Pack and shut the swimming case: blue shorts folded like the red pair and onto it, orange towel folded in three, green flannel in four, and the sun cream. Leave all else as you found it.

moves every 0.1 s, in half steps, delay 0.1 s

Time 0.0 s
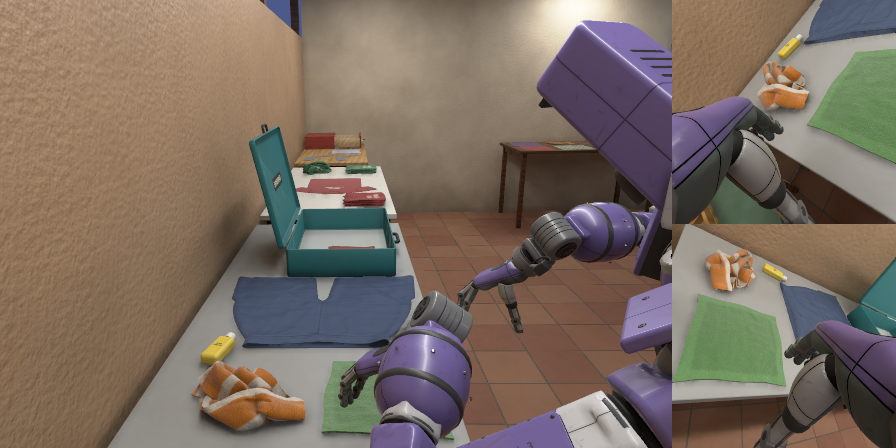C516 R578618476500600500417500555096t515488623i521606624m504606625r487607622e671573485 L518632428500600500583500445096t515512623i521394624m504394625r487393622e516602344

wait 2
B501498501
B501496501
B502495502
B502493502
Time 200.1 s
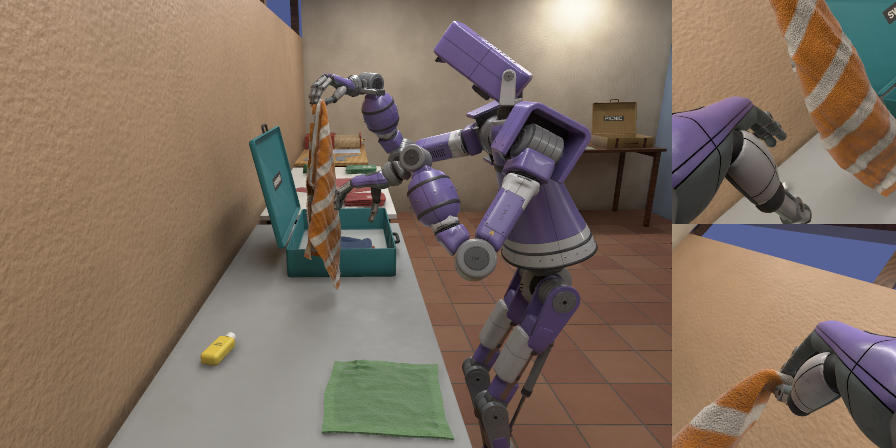C516 R488513620440567456451426454000t515546621i519560626m504557624r487552622e559562677 L512583571468594512590534473080t515501625i521406626m504406625r488405622e581602520

R506498496503478499500 L496492480506502496500
R506498496502478501500 L496492480504502495500
R506498496500478500500 L495494482504502495500
R505500498501478498500 L495494482506502496500
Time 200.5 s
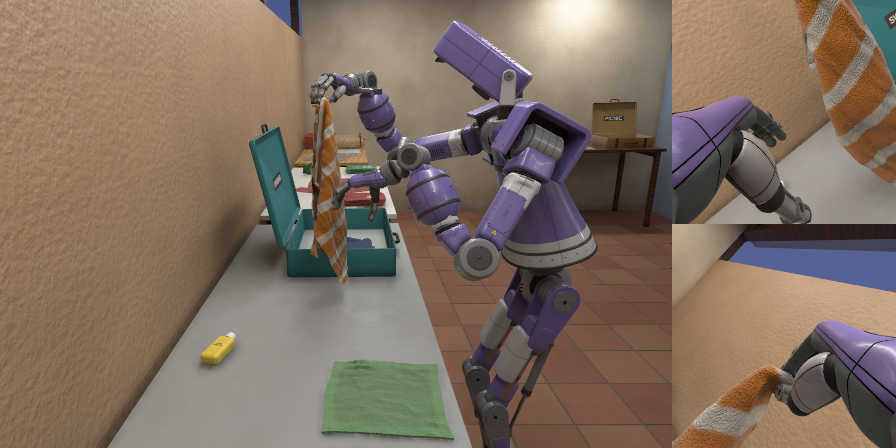C516 R490513619448567447460427446000t515546621i519560626m504557624r487552622e558560677 L512582567472595516591532473080t515501625i521406626m504406625r488405622e581601518

R506500496501476498500 L495494482
R504500495501478498500 L495494482504500497500
R504500495501478498500 L496494480506502496500
R504498495500478500500 L496494480506502496500
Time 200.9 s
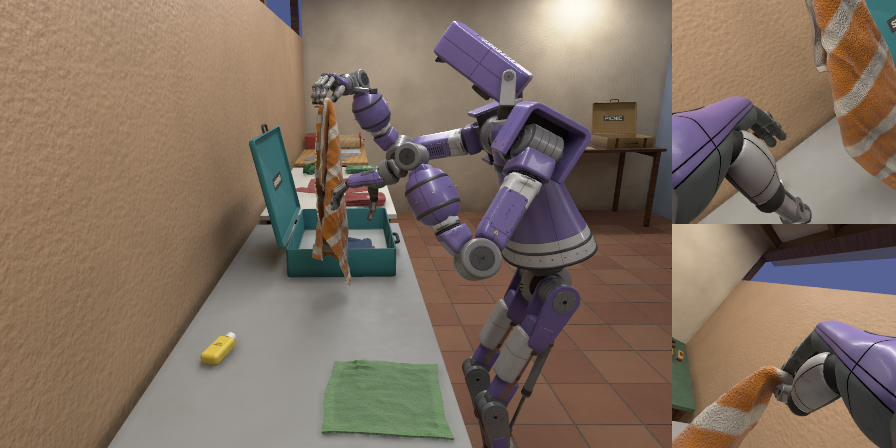C516 R491513618459568440468427439000t516546621i519560626m504557624r487552622e557558675 L511580564474594520591531473080t515501625i521406626m504406625r488405622e581600516

R506500496502478501500 L496494480504502495500
R505498498503478499500 L495492482504502495500
R505498498501478498500 L495494482506502496500
R504500495501478498500 L495496482506500496500
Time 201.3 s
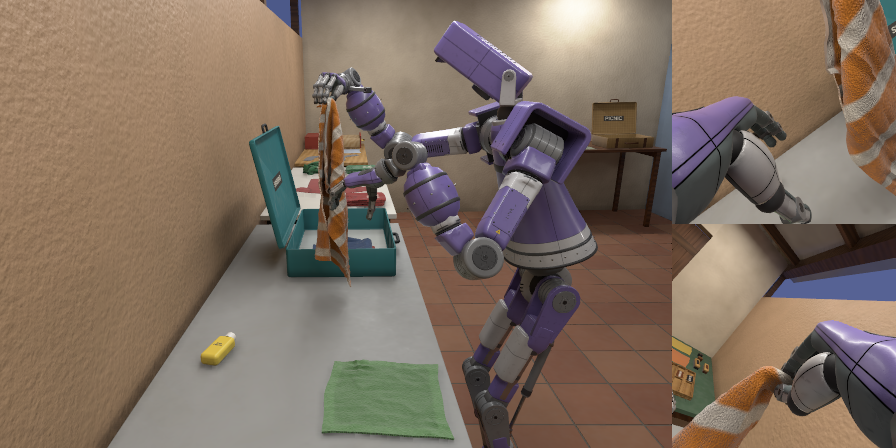C516 R493513617469569435479428434000t516546621i519561626m504557624r487552622e554555673 L510579560477594524592529473080t515501625i521406626m504406625r488405622e581599514

R504500495502478501500 L495494482504500495500
R505500494502478501500 L495492482504502497500
R504500495501480498500 L497494483504502495500
R504500495501480498500 L497494483506502496500
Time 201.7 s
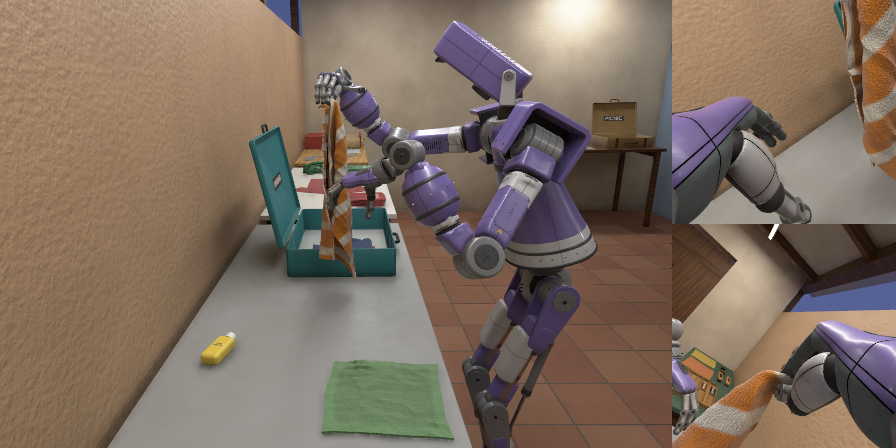C516 R494513616481570431491429431000t516546621i519561626m504557624r487552622e552551669 L509578556480594528592528473080t515501625i521406626m504406625r488405622e581597512

R507498495503478499500 L495494482506502496500
R504500495503478499500 L495496482
L497496487503500499500
R501500498500496500500
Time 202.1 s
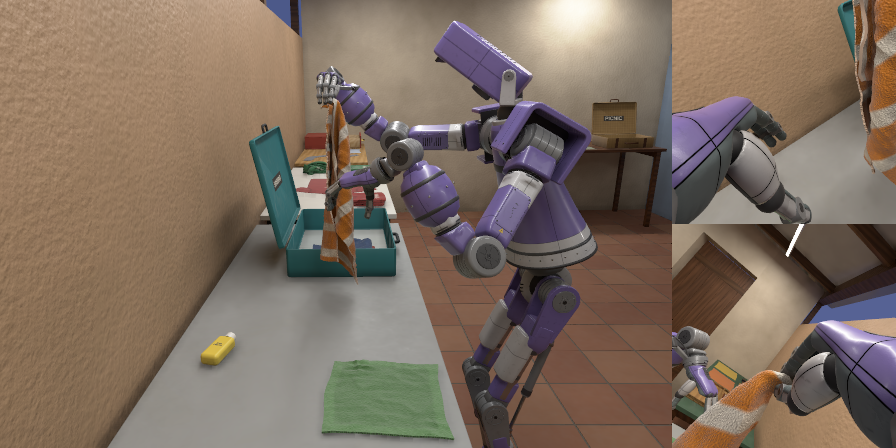C516 R496513614492570430501429429000t516546621i519561626m504557624r487552622e550545666 L508576552483593531593526473080t515501625i521406626m504406625r488405622e580596510

hold
hold
hold
hold
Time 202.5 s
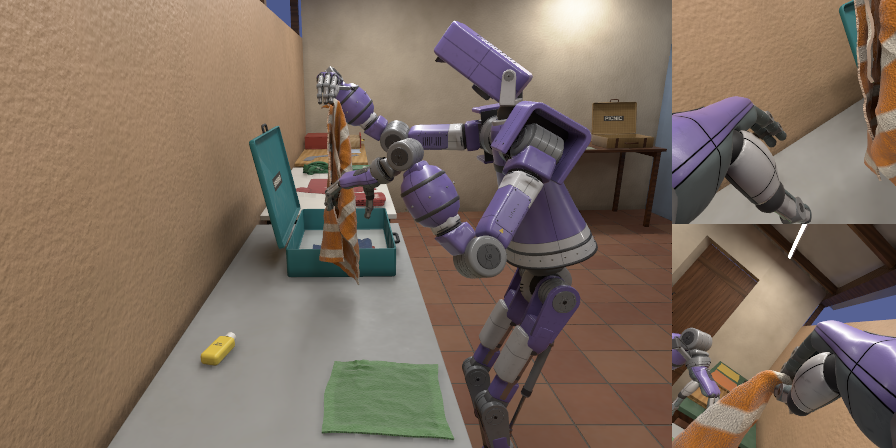C516 R496513614492570429501429429000t516546621i519561626m504557624r487552622e550544665 L508576552483593532593526473080t515501625i521406626m504406625r488405622e581596510

hold
hold
hold
hold
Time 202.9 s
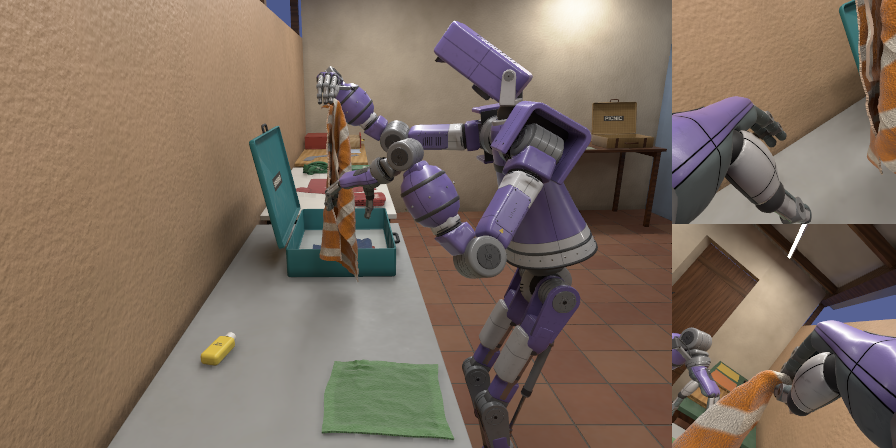C516 R496513614492571430501429429000t516546621i519561626m504557624r487552622e550544665 L508576552483593532593526473080t515501625i521406626m504406625r488405622e581596510

hold
hold
hold
hold
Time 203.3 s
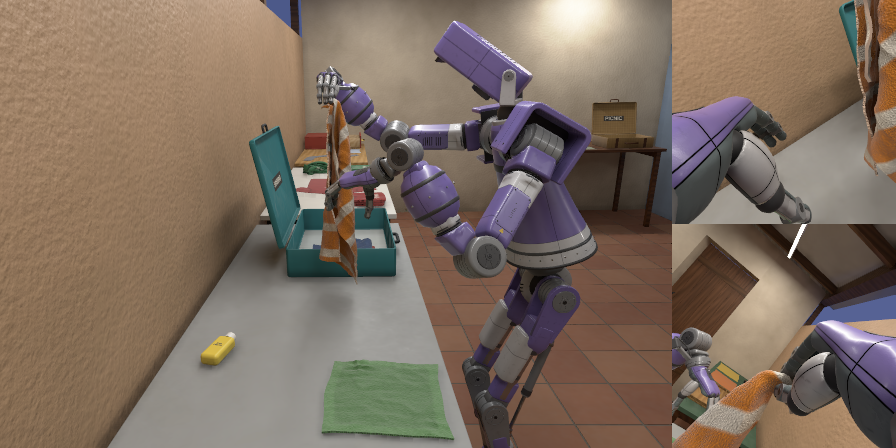C516 R496513614492571430501429429000t516546621i519561626m504557624r487552622e550544665 L508576552483593532593526473080t515501625i521406626m504406625r488405622e581596510

hold
hold
hold
hold
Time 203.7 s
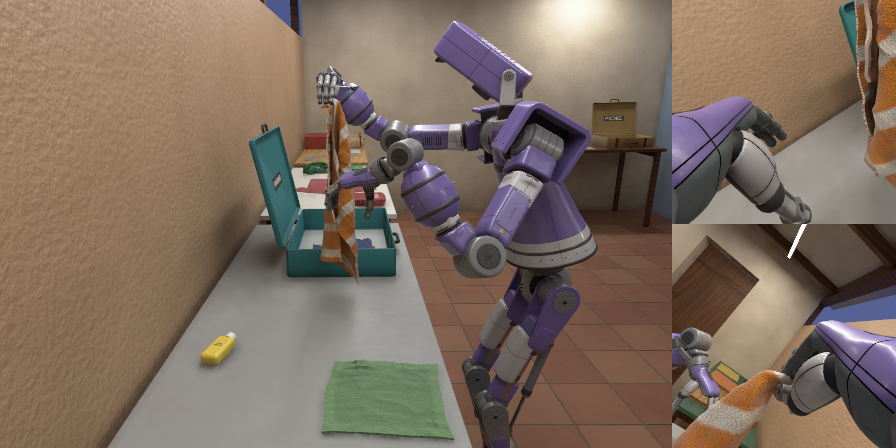C516 R496513614492571430501429429000t516546621i519561626m504557624r487552622e550544665 L508576552483593532593526473080t515501625i521406626m504406625r488405622e581596510

hold
hold
hold
hold
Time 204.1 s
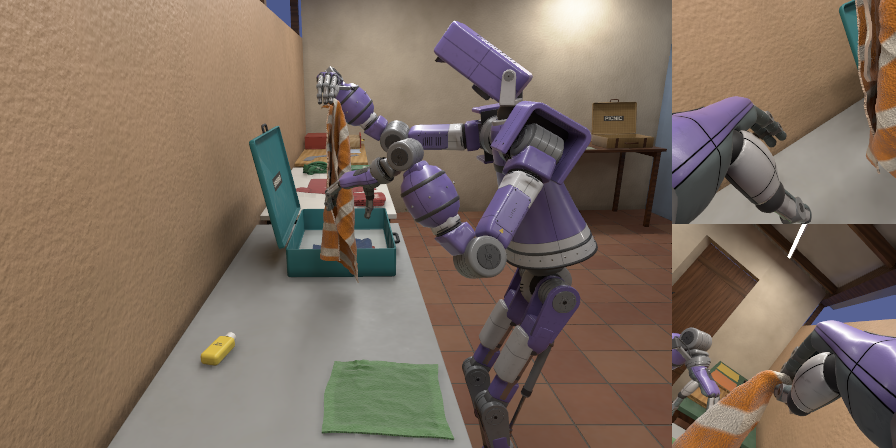C516 R496513614492571430501429429000t516546621i519561626m504557624r487552622e550544665 L508576552483593532593526473080t515501625i521406626m504406625r488405622e581596510

hold
hold
hold
hold
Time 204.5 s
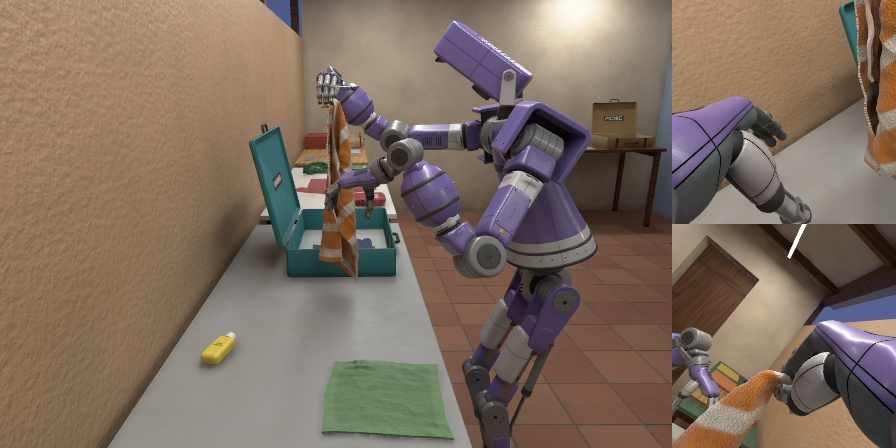C516 R496513614492571430501429429000t516546621i519561626m504557624r487552622e550544665 L508576552483593532593526473080t515501625i521406626m504406625r488405622e581596510

hold
hold
hold
hold
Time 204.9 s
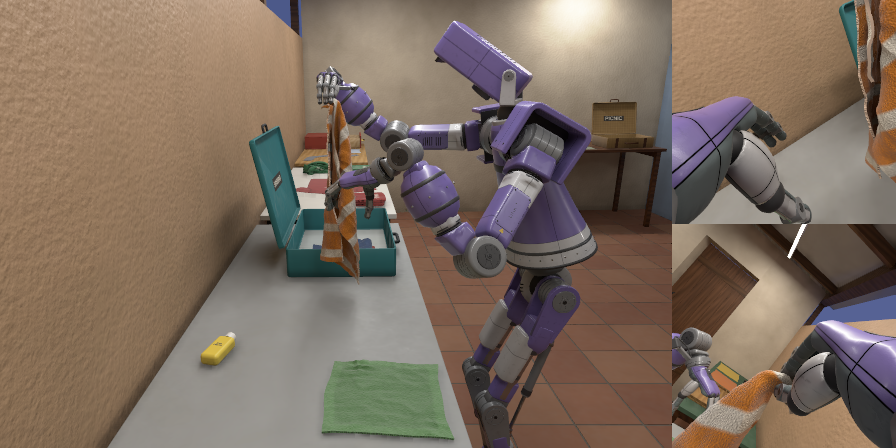C516 R496513614492571430501429429000t516546621i519561626m504557624r487552622e550544665 L508576552483593532593526473080t515501625i521406626m504406625r488405622e581596510

hold
hold
hold
hold
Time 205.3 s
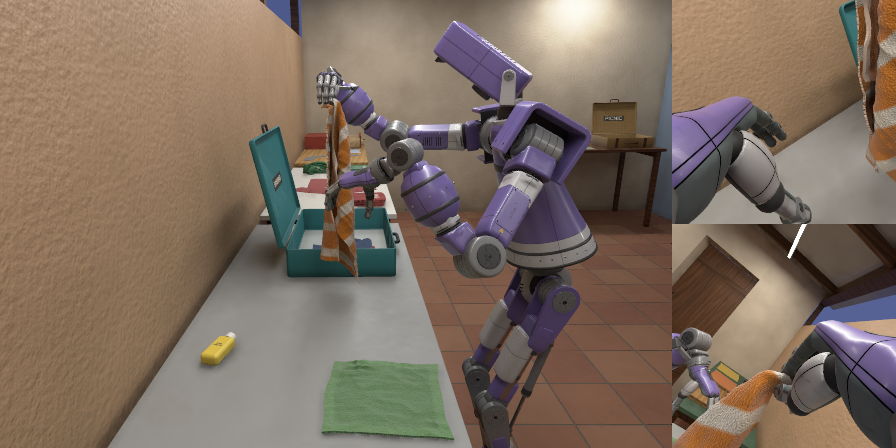C516 R496513614492571430501429429000t516546621i519561626m504557624r487552622e550544665 L508576552483593532593526473080t515501625i521406626m504406625r488405622e581596510

hold
hold
hold
hold
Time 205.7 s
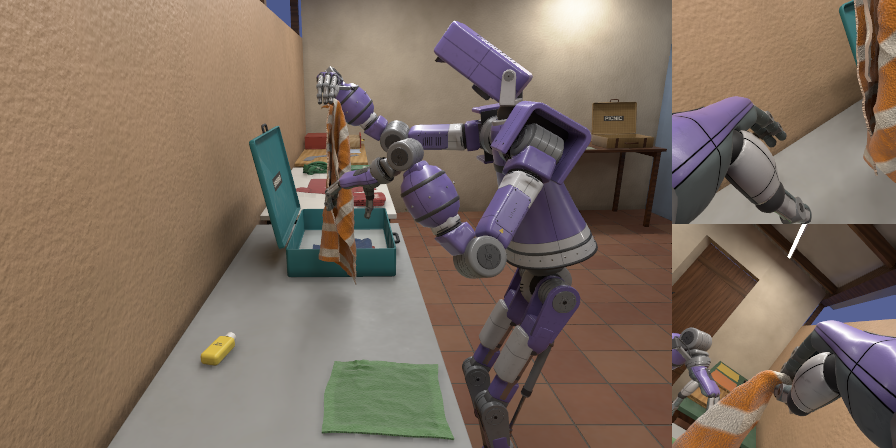C516 R496513614492571430501429429000t516546621i519561626m504557624r487552622e550544665 L508576552483593532593526473080t515501625i521406626m504406625r488405622e581596510

hold
hold
hold
hold
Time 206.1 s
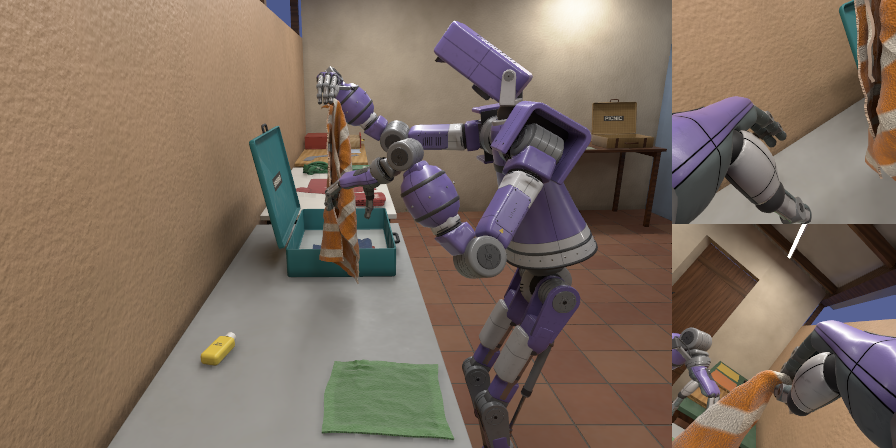C516 R496513614492571430501429429000t516546621i519561626m504557624r487552622e550544665 L508576552483593532593526473080t515501625i521406626m504406625r488405622e581596510

hold
hold
hold
hold
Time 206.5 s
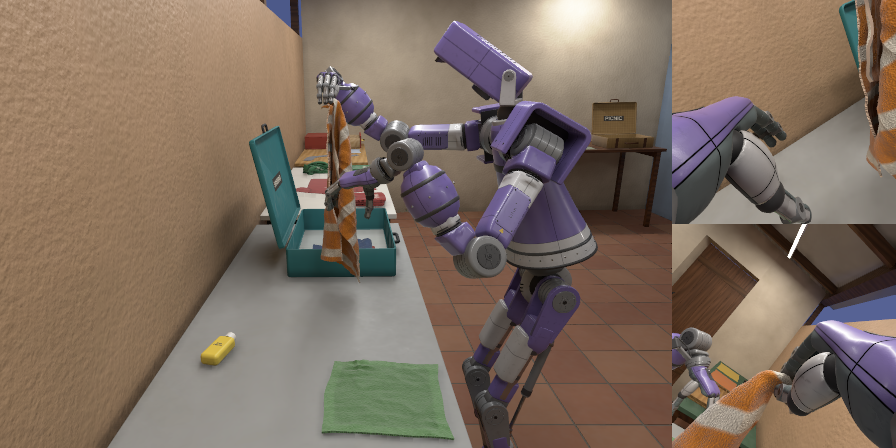C516 R496513614492571430501429429000t516546621i519561626m504557624r487552622e550544665 L508576552483593532593526473080t515501625i521406626m504406625r488405622e581596510

hold
hold
hold
hold
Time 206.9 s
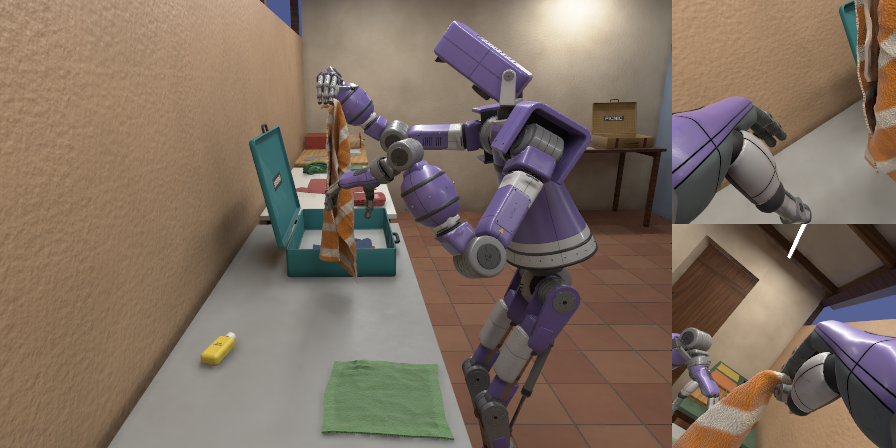C516 R496513614492571430501429429000t516546621i519561626m504557624r487552622e550544665 L508576552483593532593526473080t515501625i521406626m504406625r488405622e581596510

hold
hold
hold
hold
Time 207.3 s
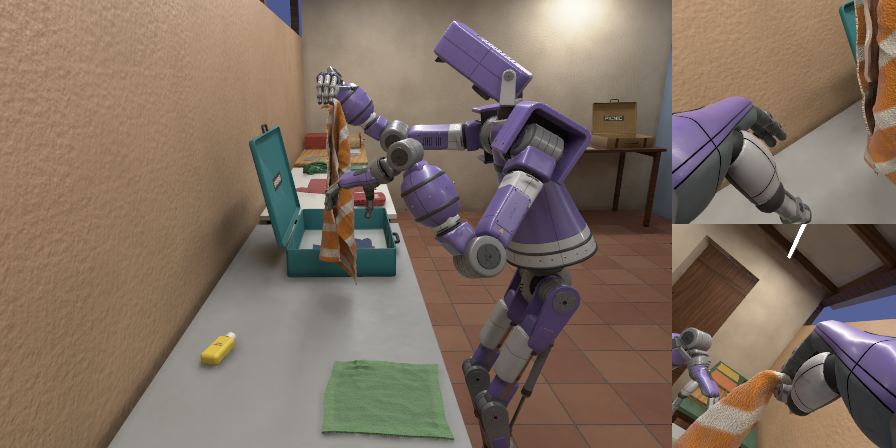C516 R496513614492571430501429429000t516546621i519561626m504557624r487552622e550544665 L508576552483593532593526473080t515501625i521406626m504406625r488405622e581596510

hold
hold
hold
hold
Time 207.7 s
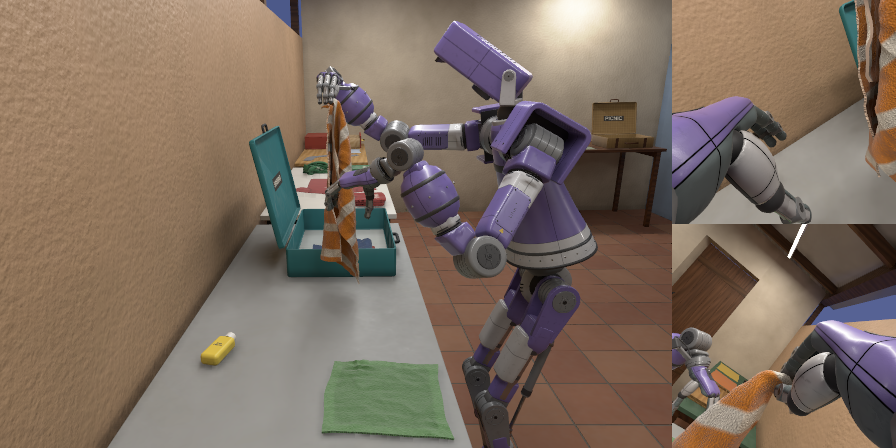C516 R496513614492571430501429429000t516546621i519561626m504557624r487552622e550544665 L508576552483593532593526473080t515501625i521406626m504406625r488405622e581596510

hold
hold
hold
hold
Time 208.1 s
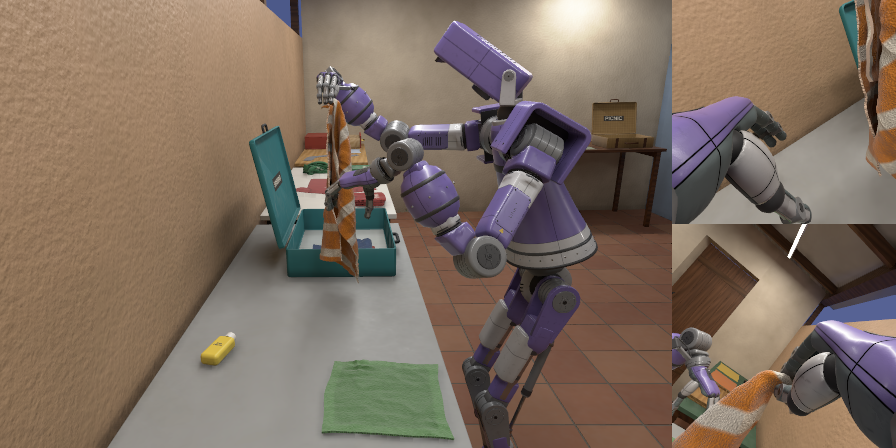C516 R496513614492571430501429429000t516546621i519561626m504557624r487552622e550544665 L508576552483593532593526473080t515501625i521406626m504406625r488405622e581596510

hold
hold
hold
hold
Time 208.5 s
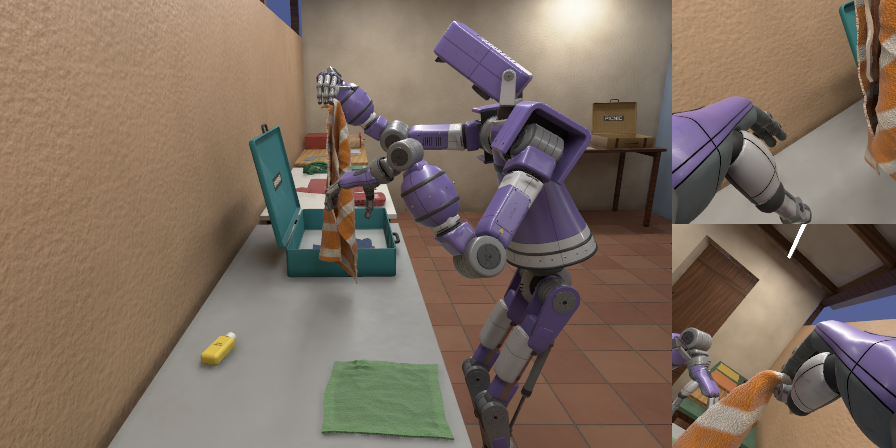C516 R496513614492571430501429429000t516546621i519561626m504557624r487552622e550544665 L508576552483593532593526473080t515501625i521406626m504406625r488405622e581596510

hold
hold
hold
hold
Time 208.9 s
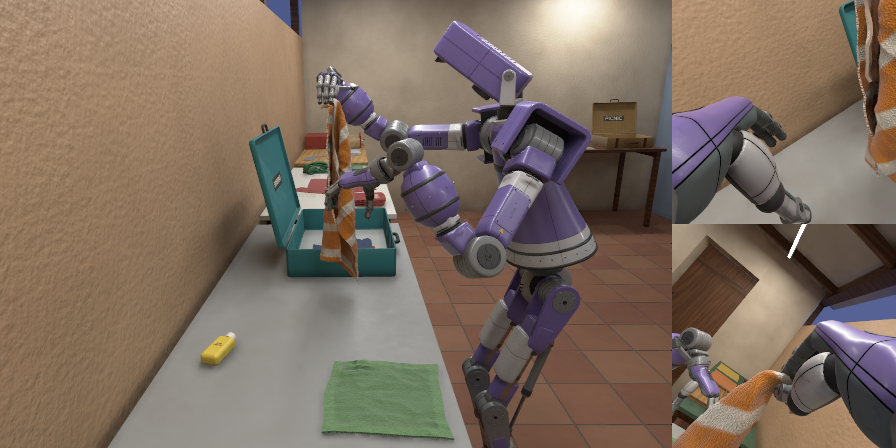C516 R496513614492571430501429429000t516546621i519561626m504557624r487552622e550544665 L508576552483593532593526473080t515501625i521406626m504406625r488405622e581596510

hold
hold
hold
hold
hold
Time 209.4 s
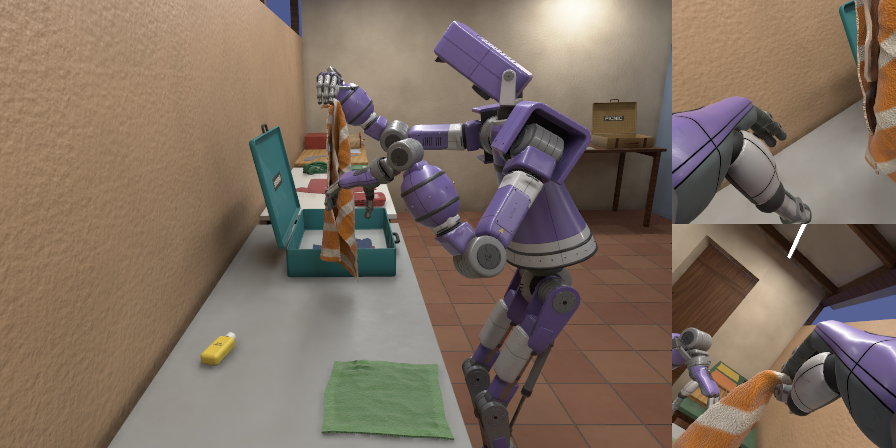C516 R496513614492571430501429429000t516546621i519561626m504557624r487552622e550544665 L508576552483593532593526473080t515501625i521406626m504406625r488405622e581596510

hold
hold
hold
hold
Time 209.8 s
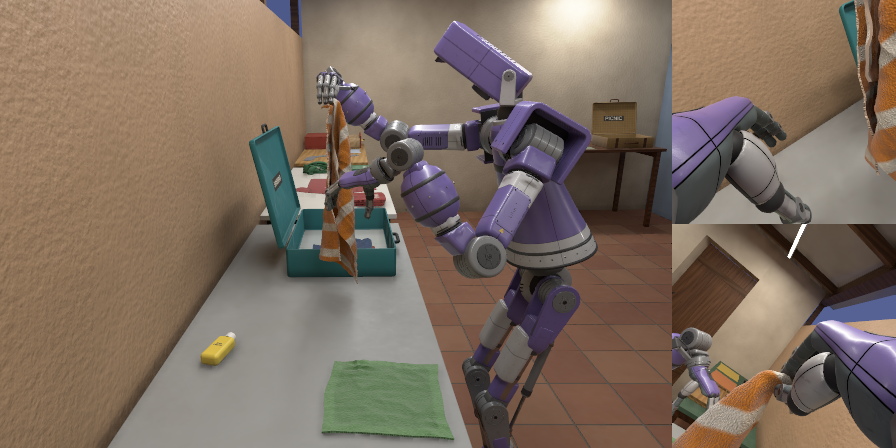C516 R496513614492571430501429429000t516546621i519561626m504557624r487552622e550544665 L508576552483593532593526473080t515501625i521406626m504406625r488405622e581596510

hold
hold
hold
hold
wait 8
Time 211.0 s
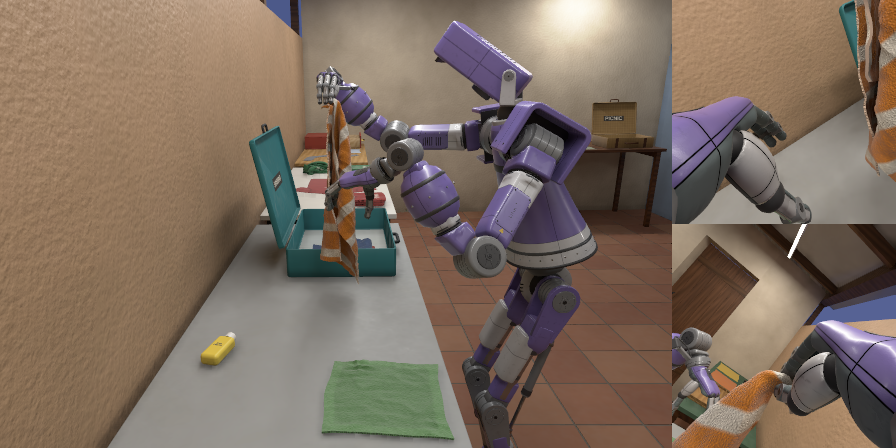C516 R496513614492571430501429429000t516546621i519561626m504557624r487552622e550544665 L508576552483593532593526473080t515501625i521406626m504406625r488405622e581596510

hold
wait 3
L500496513511492496500t500499500i500501500m500502500r500502500
L502490528522484495500t500496500i500504500m500505500r500505500
L502488532526480497500
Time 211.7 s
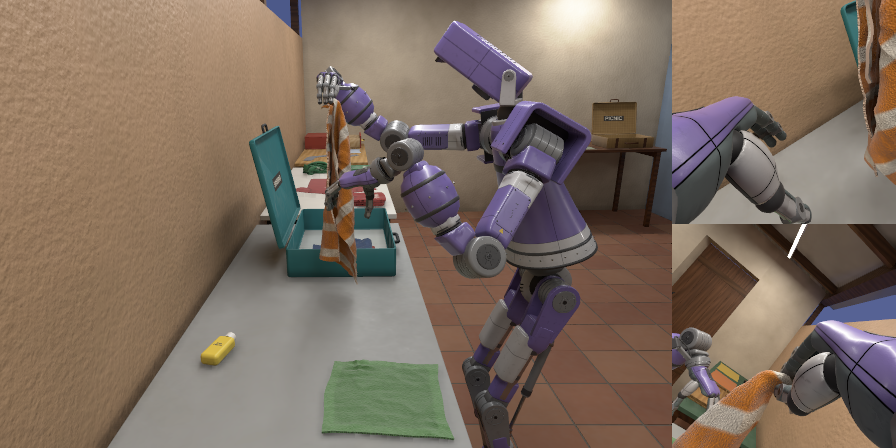C516 R496513614492571430501429429000t516546621i519561626m504557624r487552622e550544665 L508576553483592534594526476080t515501625i521406626m504406625r488406622e580597511

L502488532528480498500t500495500i500506500m500505500r500505500
L502488532528480498500m500505500r500505500
L502486532526478497500t500495500i500506500m500505500r500505500
L502488532526480497500t500491500m500505500r500505500
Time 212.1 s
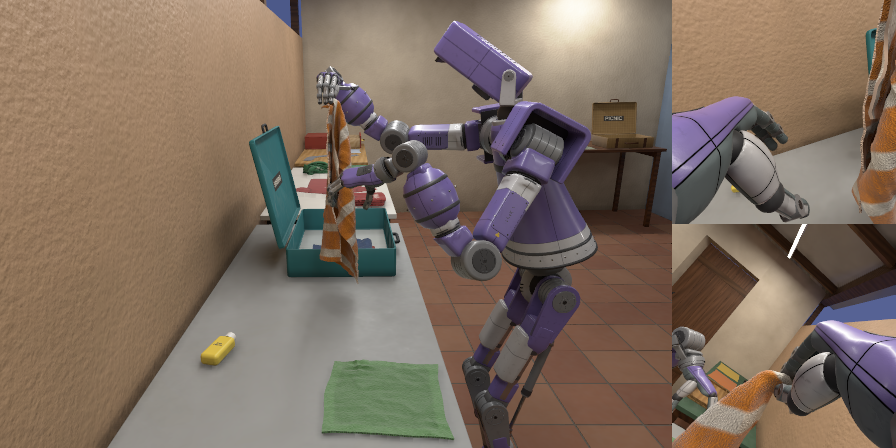C516 R496513614492571430501429429000t516546621i519561626m504557624r487552622e550544665 L509573560479585548596527494069t515496625i521411626m504412625r488411622e581601519

L503488535529480496500t500490500i500506500m500505500r500505500
L502488532529480496500t500491500m500505500r500505500
L502488532526478497500t500496500i500506500m500505500r500505500e508514538
L504490533526480497500t500497500i500505500m500505500r500505500e509510522
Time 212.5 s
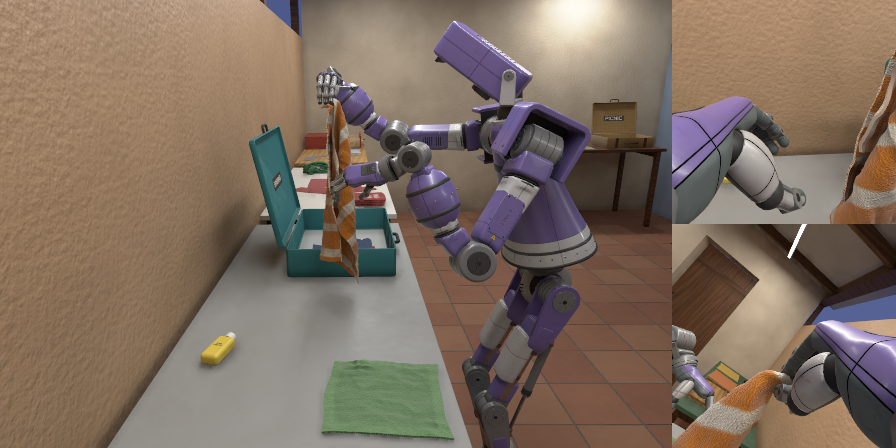C516 R496513614492571430501429429000t516546621i519561626m504557624r487552622e550544665 L509570568472573562596523517051t515485625i521419626m504419625r488419622e582605529

L503490535526480497500t500497500i500507500m500505500r500505500e508508515
L503490535526480497500t500497500i500506500m500505500r500505500e507506512
L503488535528480498500t500494500i500506500m500507500r500505500e505506513
L504490533529480496500i500506500r500505500e505506518
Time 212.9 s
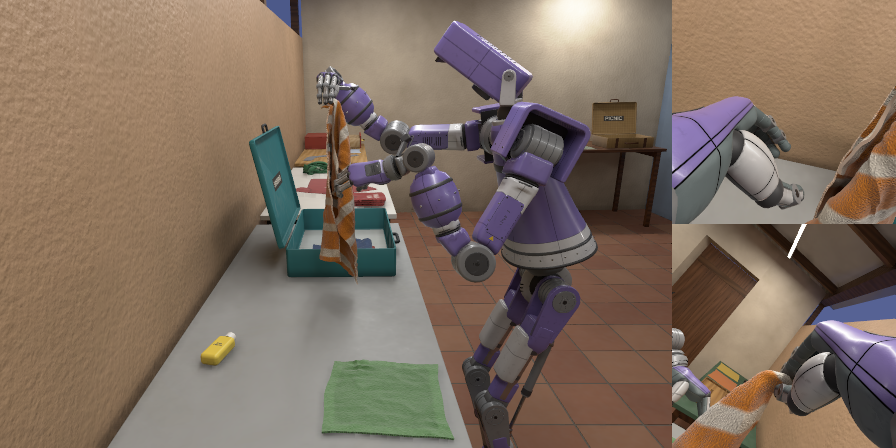C516 R496513614492571430501429429000t516546621i519561626m504557624r487552622e550544665 L509567576463561570592516535041t515482625i521426626m504425625r488425622e584607533

L503490535527480495500t500493500i500506500m500505500r500507500e501504521
L501488534526480497500i500506500m500505500e500502522
L502490532526480497500t500494500i500506500m500505500r500505500e500502522
L504494520516488499500t500494500m500505500r500505500e500502513
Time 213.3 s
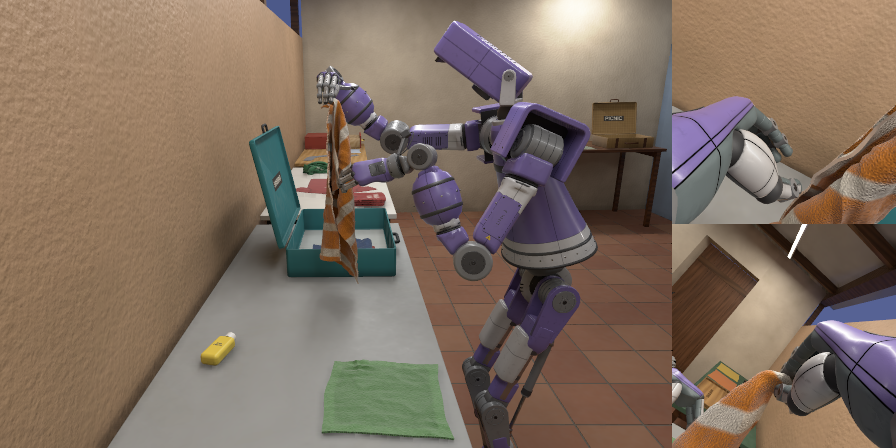C516 R496513614492571430501429429000t516546621i519561626m504557624r487552622e550544665 L509564584453547575586505551027t515475625i521433626m504432626r488432622e584608537

L501496507t500490498i500506499m500503499e500500504
Lt500498500i500501500m500502500r500502500
hold
hold
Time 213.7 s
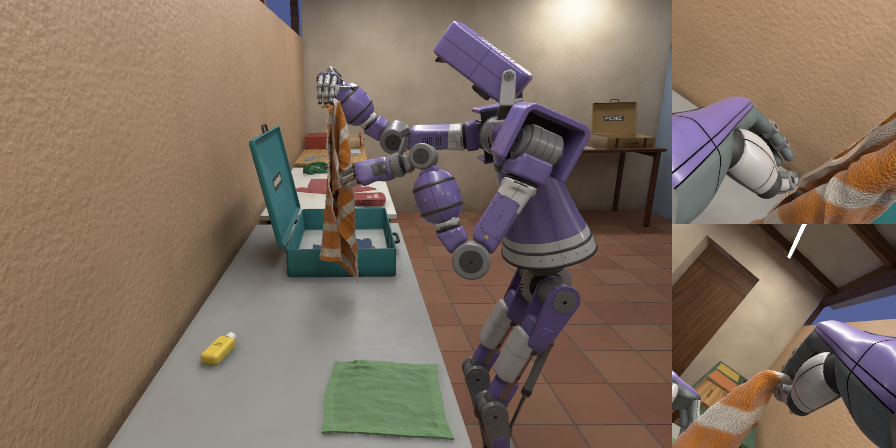C516 R496513614492571430501429429000t516546621i519561626m504557624r487552622e550544665 L509563586450542575583500555013t515466624i521439625m504437625r488437622e584608539

Lt500501500
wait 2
L490504511t500501500i500499500m500499500r500499500e491494491
L480508523t500502500i500498500r500498500e480488481
L473508527e475482479
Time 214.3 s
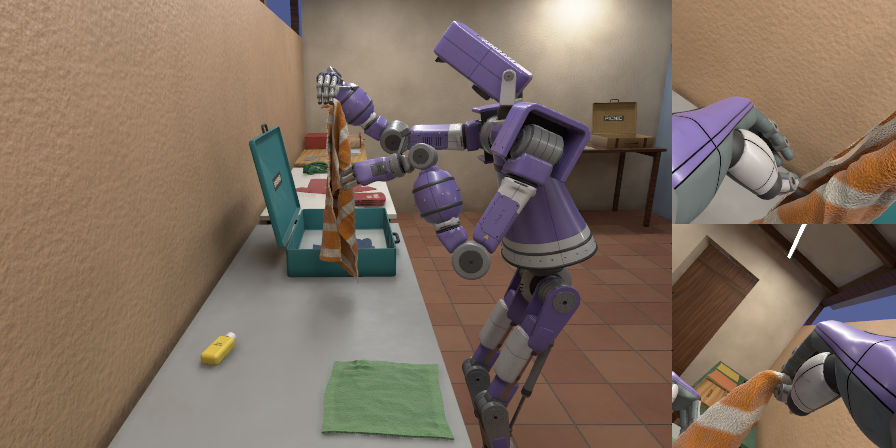C516 R496513614492571430501429429000t516546621i519561626m504557624r487552622e550544665 L509563587450542575583500555016t515469625i521438626m504437626r488437622e584608538

L473508527m500499500e477480480
L475504523i500499500e476480481
L479504521e475480483
L482504518e481486493
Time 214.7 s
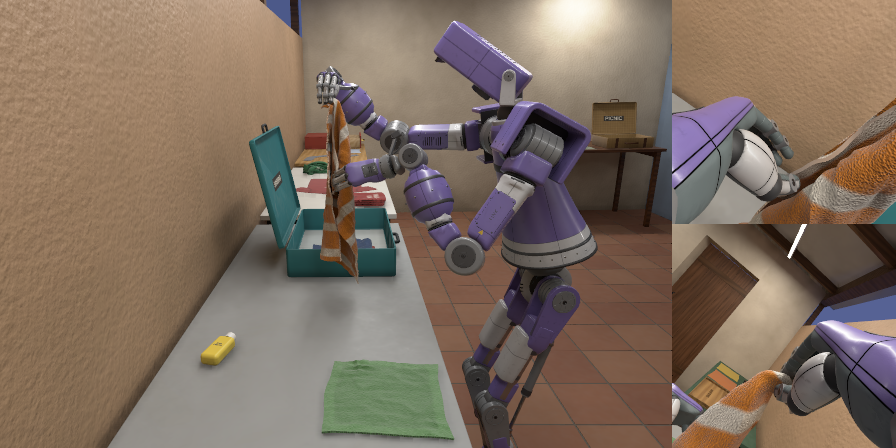C516 R496513614492571430501429429000t516546621i519561626m504557624r487552622e550544665 L503565593450542575583500555020t515471624i521436626m504436626r488435622e578604534

L486500515e488490505
L488500516e488492505
L486500515e487488500
L486502515e484488497
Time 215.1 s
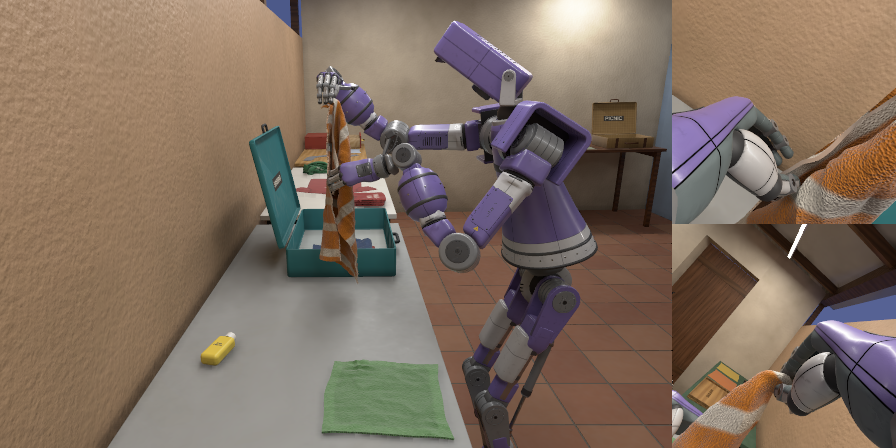C516 R496513614492571430501429429000t516546621i519561626m504557624r487552622e550544665 L500565597450542575583500555020t515471624i521435626m504436626r488435622e575602533

R500498500 L487500514e486486497
L491502509e490492497
hold
hold
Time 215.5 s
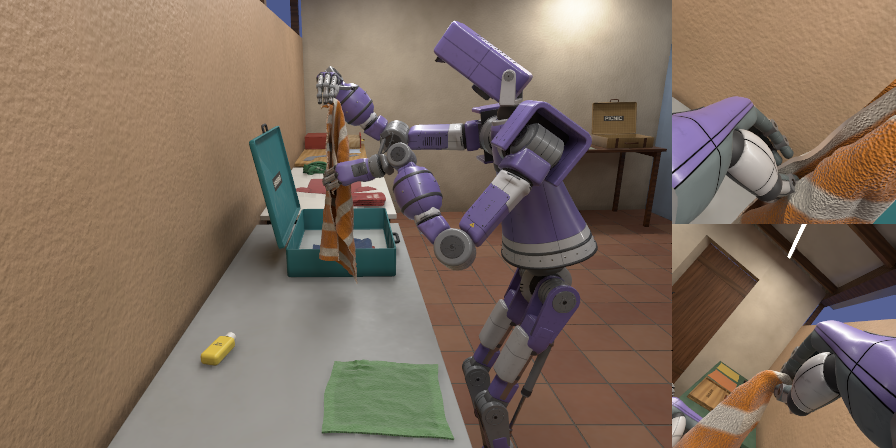C516 R496513614492571430501429429000t516546621i519561626m504557624r487552622e550544665 L497565599450542575583500555020t515471624i521435626m504436626r488435622e572599533

hold
hold
hold
hold
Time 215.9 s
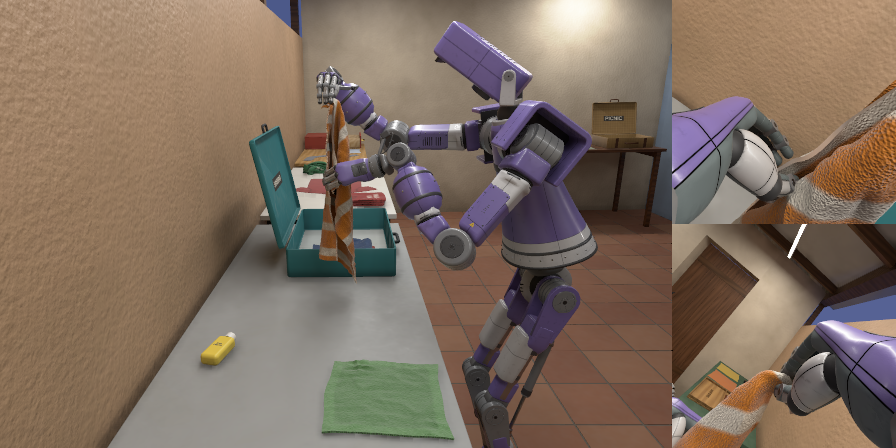C516 R496513614492571430501429429000t516546621i519561626m504557624r487552622e550544665 L497565599450542575583500555020t515471624i521435626m504436626r488435622e572599533

hold
hold
hold
hold
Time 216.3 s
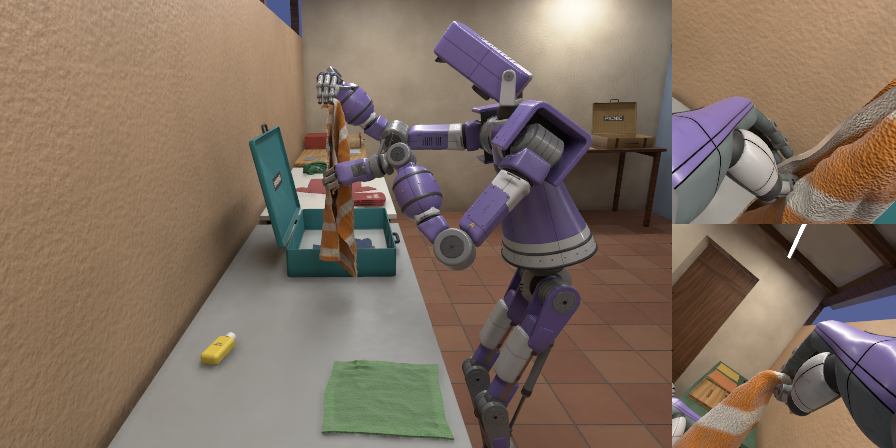C516 R496513614492571430501429429000t516546621i519561626m504557624r487552622e550544665 L497565599450542575583500555020t515471624i521435626m504436626r488435622e572599533

hold
hold
hold
hold
